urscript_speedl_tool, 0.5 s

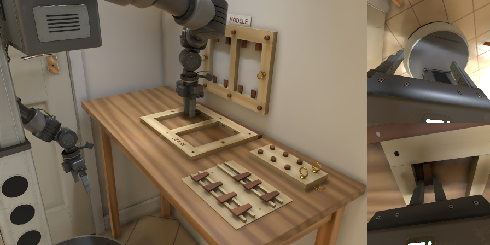R 22 452 1111, 0 100 0, 62 0 -78, 21. L -413 730 1036, 18 98 -4, 63 -15 -77, 110. Base. Camera 1270, 0 41 91, 100 0 0

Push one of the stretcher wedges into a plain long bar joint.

speedl(in_tool([0.032, 0.004, 0.000, 0.00, 0.00, 0.00]), a=5) # right
rq_move(208) # right
speedl(in_tool([0.000, 0.000, 0.000, 0.00, 0.00, 0.00]), a=5) # left
rq_move(0) # left
set_base([0.000, 0.000, 0.000])
